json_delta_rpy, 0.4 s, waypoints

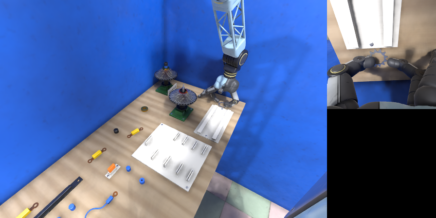R 633 -370 1, 1 0 -100, 94 33 1, 27, tips 0 -26 158, 30 123 159, 0 24 160, -30 122 159. Camera 184 282 597, 64 -39 -66, -53 -85 -1

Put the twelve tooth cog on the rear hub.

{"arm": {"position": {"x": -5.4, "y": -2.0, "z": 9.2}, "rotation": {"roll": -0.4, "pitch": 1.7, "yaw": 0.5}, "grip": 0.33, "thumb": {"thumb_x": 0.0, "thumb_y": -11.9, "thumb_z": 2.9}, "index": {"index_x": 0.0, "index_y": 3.3, "index_z": -2.3}, "middle": {"middle_x": 0.0, "middle_y": 12.1, "middle_z": 3.1}, "ring": {"ring_x": 0.0, "ring_y": 3.3, "ring_z": -3.3}}}
